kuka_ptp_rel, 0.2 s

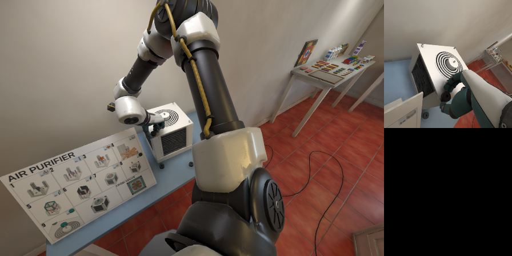R joints -38 141 102 -92 57 -50, 401 -438 223, 0 0 -100, 5 -100 0, 32, tips 15 23 124, 24 70 125, 7 70 125, -10 40 63, -22 40 56. Torso joints 356. Base. Head -64 42. Camera 44 -80 703, 30 -66 -68, -90 -44 3

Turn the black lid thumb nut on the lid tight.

PTP_REL {A1 5.22, A2 -6.81, A3 5.59, A4 -13.58, A5 -3.40, A6 -9.21}
GRIP(31.1)
SET_index({index_x -1.0, index_y -0.3, index_z 0.0})
SET_ring({ring_x 0.1, ring_y 0.1, ring_z 0.9})
SET_little({little_x 0.2, little_y -0.2, little_z 1.0})
